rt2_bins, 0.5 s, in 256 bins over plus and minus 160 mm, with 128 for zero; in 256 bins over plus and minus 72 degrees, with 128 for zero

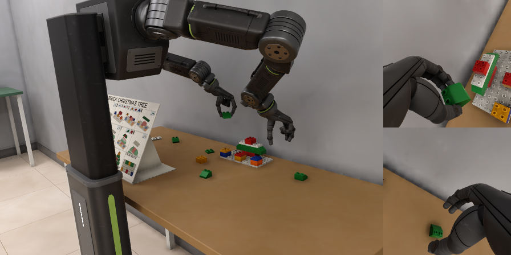R 436 -280 135, 0 0 -100, 97 -25 0, 56, tips 12 5 105, 20 74 105, 6 73 106, -8 33 55, -18 32 50. L 486 30 175, -1 1 -100, -88 47 1, 26, tips 13 -18 104, 21 -57 105, 6 -56 106, -8 -36 47, -18 -35 43. Base. Camera -491 -1044 506, 58 78 -25, 79 -61 -8

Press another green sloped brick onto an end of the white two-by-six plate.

0 128 127 128 128 128 128 76 128 128 128 128 128 128 128 128 128 128 128 128 128 128 128 150 55 83 129 128 166 219 128 128 128 128 128 128 128 128 128 128 128 128 128 128 128 128 128 128
